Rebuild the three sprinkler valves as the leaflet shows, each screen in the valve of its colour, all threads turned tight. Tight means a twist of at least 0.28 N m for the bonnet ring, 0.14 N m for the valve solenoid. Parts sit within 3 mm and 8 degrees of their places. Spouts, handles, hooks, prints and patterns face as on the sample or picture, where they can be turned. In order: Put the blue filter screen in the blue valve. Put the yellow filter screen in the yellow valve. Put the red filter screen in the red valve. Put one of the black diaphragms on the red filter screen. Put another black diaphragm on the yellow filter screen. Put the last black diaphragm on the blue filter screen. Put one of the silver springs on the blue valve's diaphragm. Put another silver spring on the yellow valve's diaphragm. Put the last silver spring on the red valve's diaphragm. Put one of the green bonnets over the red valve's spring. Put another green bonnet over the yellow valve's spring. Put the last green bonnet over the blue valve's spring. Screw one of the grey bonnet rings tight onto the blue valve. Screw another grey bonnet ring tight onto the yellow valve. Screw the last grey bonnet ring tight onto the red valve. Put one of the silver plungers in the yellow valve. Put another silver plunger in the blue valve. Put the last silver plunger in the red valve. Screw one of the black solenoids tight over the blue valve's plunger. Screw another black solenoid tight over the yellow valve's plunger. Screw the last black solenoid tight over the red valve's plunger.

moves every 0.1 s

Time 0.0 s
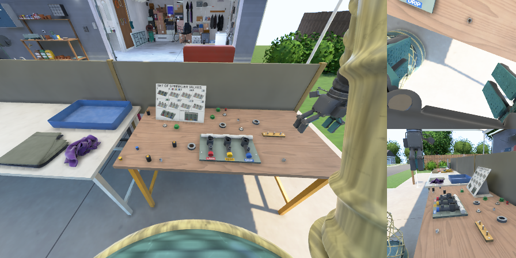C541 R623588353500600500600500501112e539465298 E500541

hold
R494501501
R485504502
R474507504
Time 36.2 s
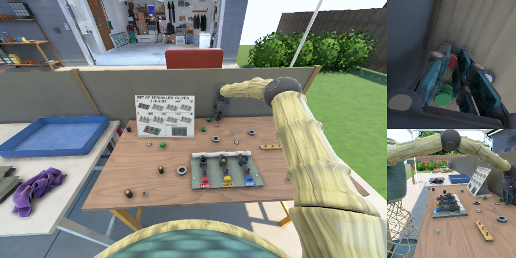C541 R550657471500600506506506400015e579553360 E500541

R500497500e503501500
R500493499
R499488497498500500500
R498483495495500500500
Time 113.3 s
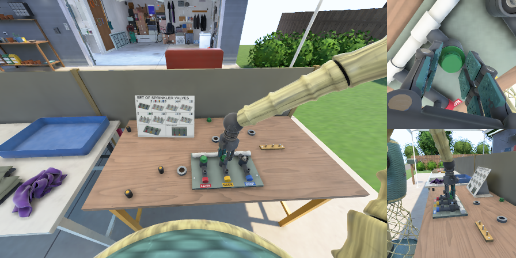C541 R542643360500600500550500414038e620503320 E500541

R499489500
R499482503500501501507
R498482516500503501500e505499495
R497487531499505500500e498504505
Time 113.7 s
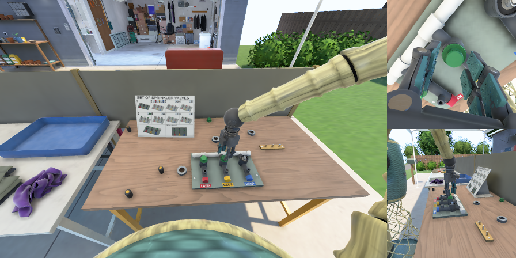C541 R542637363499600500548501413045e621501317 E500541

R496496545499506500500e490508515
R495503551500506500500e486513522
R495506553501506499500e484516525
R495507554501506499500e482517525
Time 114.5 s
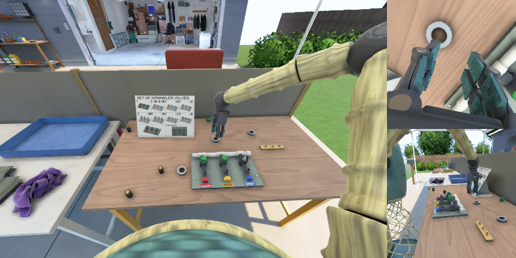C541 R537640407500600499532499405045e607515337 E500541

R495508554501506500500e478523523
R495508554501506500500e477524523
R495508554501507500500e475526523
R494508554501506500500e473528523
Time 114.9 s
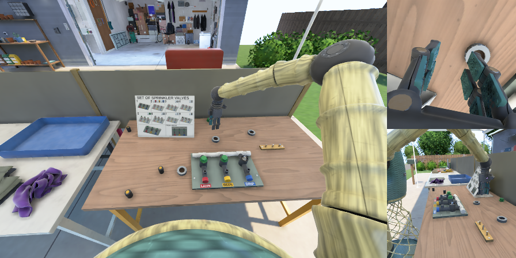C541 R535643431499600498523499403045e597527347 E500541

R494508554502506500500e472530522
R495509554502506499500e469533522
R495510551501506499500e467536521
R495510548501506500500e466536519
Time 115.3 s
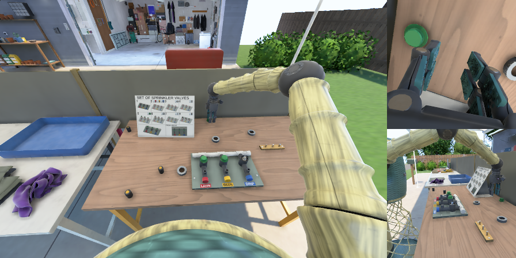C541 R532647454500600498514499401045e584541357 E500541

R496511539502506500500e471533516
R497510528502506499500e478526510
R499509517
R499506508
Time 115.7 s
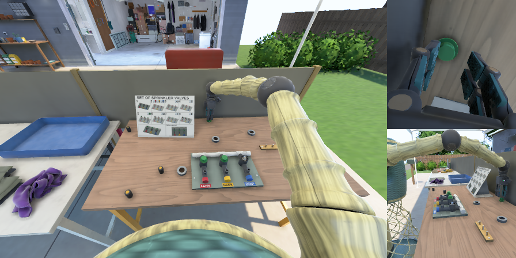C541 R531651467500600499506499400045e573554362 E500541

R500503502
hold
hold
R501504503
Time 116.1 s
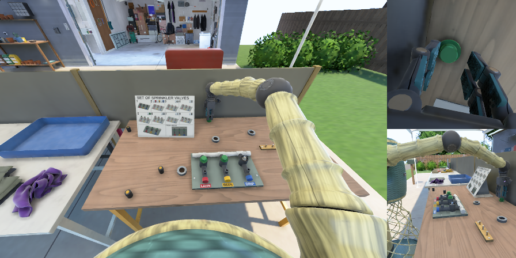C541 R531652467500600500506500400045e573554362 E500541

R502508505
R501512504
R500512501
R500509500
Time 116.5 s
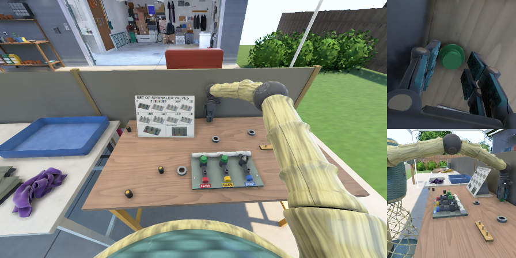C541 R531657468500600500506500400045e571558363 E500541

R501505500
hold
R500501500
hold
hold
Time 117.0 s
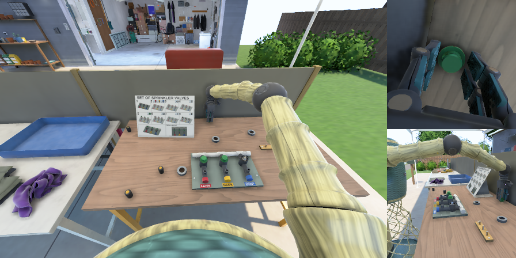C541 R531658469500600500506500400045e571559363 E500541

R500500500500500500479
hold
hold
hold
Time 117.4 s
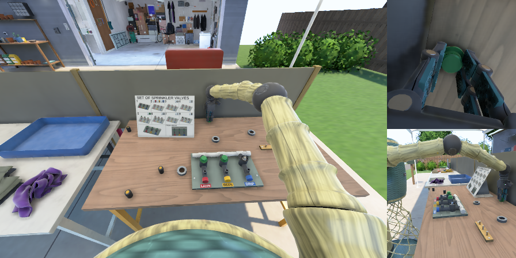C541 R531658469500600500506500400028e571559363 E500541

R500496499
R501488497500500500495
R505482488
R510483475e528469489
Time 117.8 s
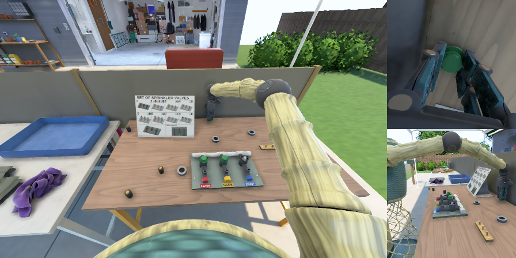C541 R532654466500600500506500400028e574554361 E500541

R515486463e538464484
R517488457e540462480
R518489453e538463479
R518491452e536466477
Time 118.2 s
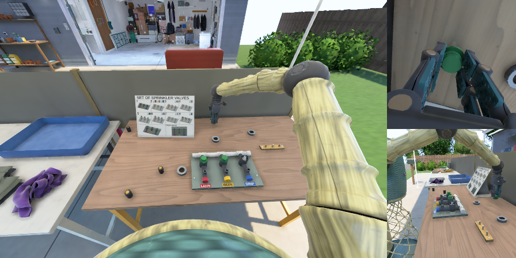C541 R539649449500600501506501400028e591537353 E500541

R519492452e534470476
R519492452e532472475
R519491452e531474475
R518491452e529475474
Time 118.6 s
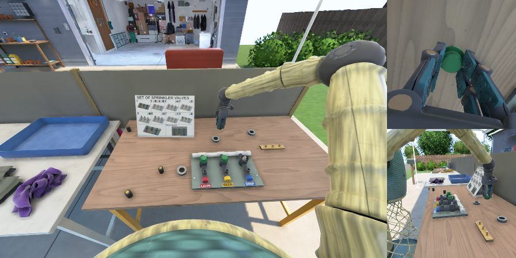C541 R548645428500600501506501400028e605524342 E500541

R519492452e528477473
R519492453e527478472
R519491453e527480471
R519492452e526481470
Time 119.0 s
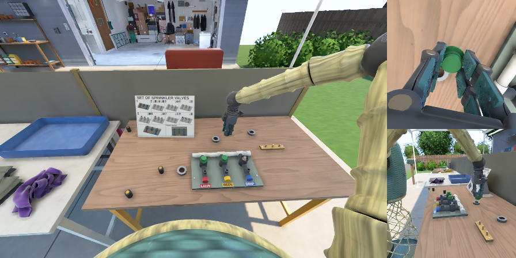C541 R556641408500600501506501400028e617514330 E500541

R518492452e525482469
R518491453e525484468
R519492453
R519492453499500500500
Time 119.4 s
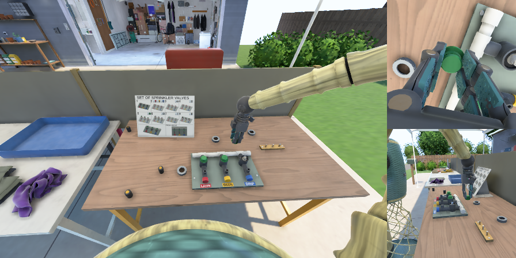C541 R564638387500600501506501400028e628506316 E500541

R518492454e525489465
R518494455e526493465
R516497460e521495470
R513500468
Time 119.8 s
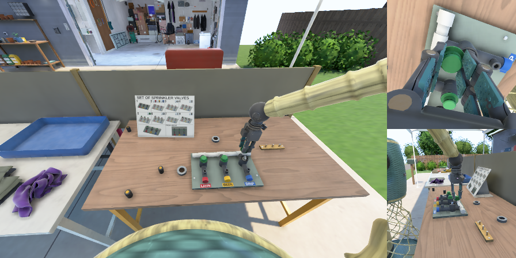C541 R572635368500600501506501400028e638502301 E500541

R509503479
R505504489
R502504496
R501502499
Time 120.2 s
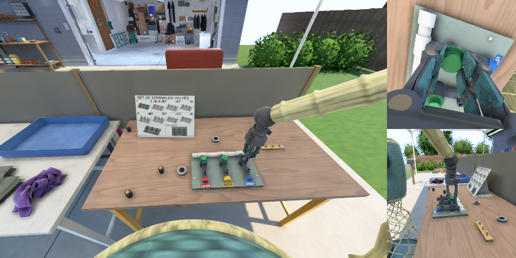C541 R575637362500600500506500400028e640502297 E500541

hold
hold
hold
R498500500
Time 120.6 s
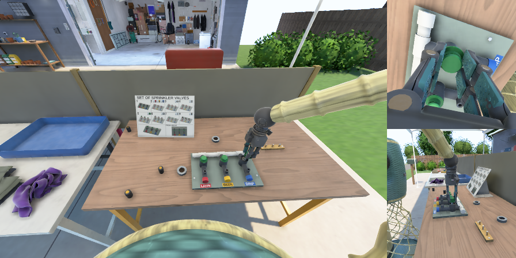C541 R575637362500600500506500400028e640502297 E500541

R496501500
R495502500
R494502500
R494502500500500501500e500503504
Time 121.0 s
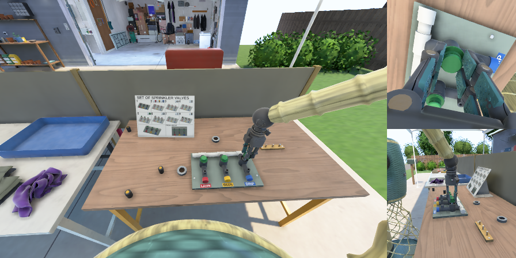C541 R573638361500600500506500400028e639501299 E500541

R495502500e500503503
R496502501e498502504
R497503500e498501504
R498505500e498502504
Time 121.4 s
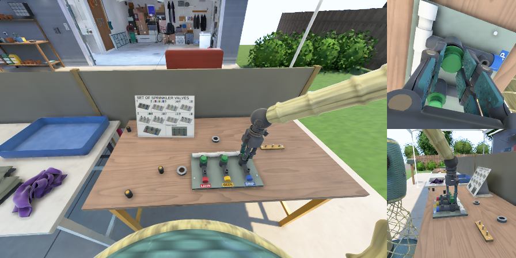C541 R571639362499600500506500400028e638502301 E500541

R499506500e498502504
R500506500e499502504
R500505500e499502504
R500505500e499502504
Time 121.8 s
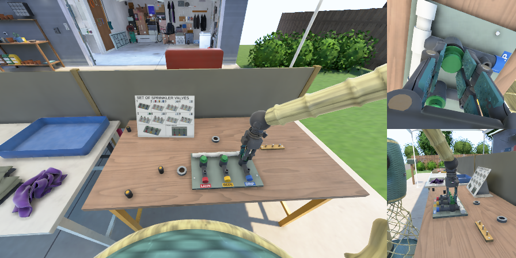C541 R571642362499600500506500400028e638503302 E500541

R500505500e499502503
R500505500e499502503
Re499501502
hold
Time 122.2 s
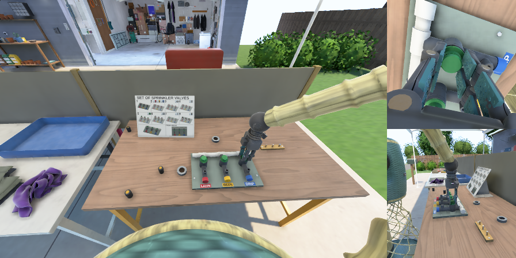C541 R571643362500600500506500400028e637503304 E500541

hold
R500501500500500500510
hold
hold
